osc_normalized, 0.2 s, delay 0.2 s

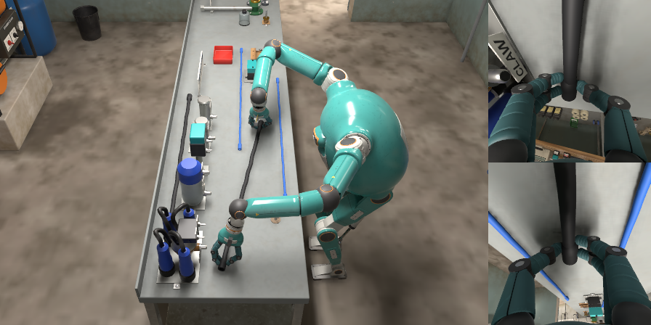R 426 -133 934, -5 -30 -95, 99 -17 0, 18, tips 0 -19 145, 12 15 146, -12 18 146. L 572 626 933, 25 26 -93, -96 20 -20, 17, tips 0 17 144, 12 -16 146, -12 -17 146. Base. Camera 491 1557 2357, 0 -71 -70, -100 0 0

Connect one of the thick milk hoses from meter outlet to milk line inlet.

[0.000, -0.029, 0.121, 0.028, -0.003, 0.202, 0.95, 0.000, 0.006, -0.006, 0.000, -0.009, -0.003, 0.000, -0.006, -0.003, -0.015, -0.051, 0.126, -0.031, 0.011, -0.175, 0.97, 0.000, 0.000, 0.000, 0.000, 0.000, 0.000, 0.000, 0.000, 0.000, -0.002, 0.001, 0.000]
